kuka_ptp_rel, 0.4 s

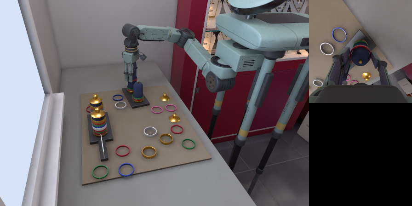R joints 83 107 -75 102 -70 101 -117, 640 -225 121, 0 0 -100, -63 -77 0, 58. Torso joints 615. Base. Camera 811 860 691, -23 -79 -56, -97 25 4

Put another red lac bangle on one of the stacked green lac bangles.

PTP_REL {A1 0.66, A2 -2.70, A3 -3.80, A4 3.24, A5 -3.25, A6 -3.73, A7 0.88}
GRIP(48.2)
SET_torso({t1 1.9})
